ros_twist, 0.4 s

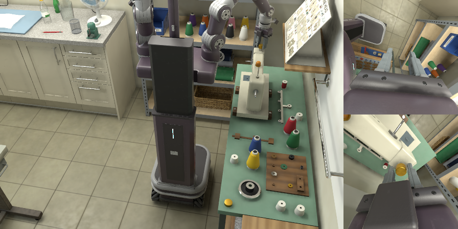R 286 -457 310, 0 1 -100, 60 80 0, 36. L 296 249 425, 14 4 -99, 97 21 14, 44. Base. Camera -1598 -351 1418, 72 18 -67, 21 -98 -4

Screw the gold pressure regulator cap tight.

right_twist: {linear: {x: 0.000, y: 0.002, z: 0.000}, angular: {x: 0.00, y: 0.00, z: 1.41}}
right_gripper: {position: 0.036}
left_twist: {linear: {x: 0.000, y: 0.000, z: 0.000}, angular: {x: 0.00, y: 0.00, z: 0.00}}
left_gripper: {position: 0.044}
cmd_vel: {linear: {x: 0.000, y: 0.000}, angular: {z: 0.000}}
